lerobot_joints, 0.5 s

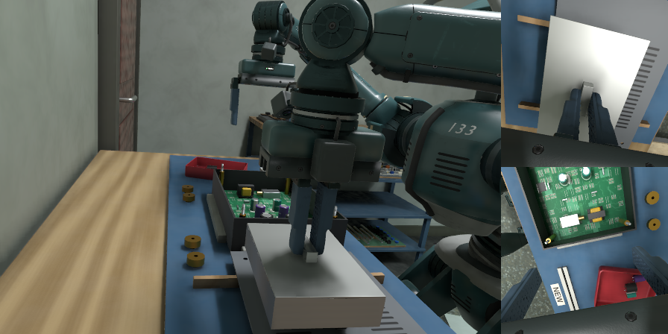R joints 134 29 -112 87 -50 91 142, 452 -120 177, -1 7 -100, 100 0 -1, 110. L joints 128 47 -120 83 -65 93 118, 499 306 109, -1 0 -100, -100 5 1, 11. Torso joints 249. Base. Camera 648 643 272, -22 -94 -24, -97 20 10
{"right_j1.pos": 133.7, "right_j2.pos": 28.8, "right_j3.pos": -112.0, "right_j4.pos": 87.3, "right_j5.pos": -49.9, "right_j6.pos": 90.6, "right_j7.pos": 142.4, "right_grip.pos": 100, "left_j1.pos": 127.9, "left_j2.pos": 46.7, "left_j3.pos": -119.7, "left_j4.pos": 83.4, "left_j5.pos": -65.0, "left_j6.pos": 93.0, "left_j7.pos": 118.0, "left_grip.pos": 10, "t1.pos": 249.1, "forward.pos": 0.0, "left.pos": 0.0, "turn_left.pos": 0.0}

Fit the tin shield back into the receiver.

{"right_j1.pos": 133.7, "right_j2.pos": 29.0, "right_j3.pos": -112.1, "right_j4.pos": 87.5, "right_j5.pos": -50.0, "right_j6.pos": 90.4, "right_j7.pos": 142.4, "right_grip.pos": 100, "left_j1.pos": 128.7, "left_j2.pos": 35.7, "left_j3.pos": -115.3, "left_j4.pos": 87.8, "left_j5.pos": -59.5, "left_j6.pos": 91.3, "left_j7.pos": 133.8, "left_grip.pos": 0, "t1.pos": 250.0, "forward.pos": 0.0, "left.pos": 0.1, "turn_left.pos": 0.0}
